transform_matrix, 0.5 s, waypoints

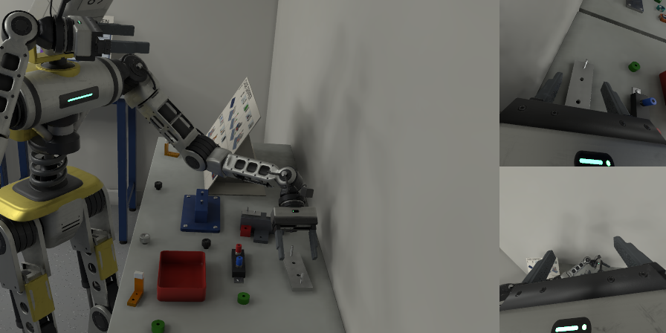R 353 -64 570, 53 84 -7, 84 -54 -5, 110. L 638 210 52, 54 -60 -59, -74 -67 0, 73. Base. Camera 1128 -868 821, -47 78 -42, 83 55 8
right matrix: 0.078 0.843 0.532 0.353 0.033 -0.536 0.844 -0.064 0.996 -0.049 -0.070 0.570; gripper: 0.110
left matrix: 0.392 -0.744 0.541 0.638 -0.437 -0.668 -0.603 0.210 0.810 0.000 -0.587 0.052; gripper: 0.073
base: 0.000 0.000 0.000

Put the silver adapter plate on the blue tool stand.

right matrix: 0.078 0.843 0.532 0.353 0.033 -0.536 0.844 -0.063 0.996 -0.048 -0.070 0.570
left matrix: 0.391 -0.744 0.542 0.640 -0.438 -0.668 -0.602 0.208 0.810 -0.002 -0.587 0.018
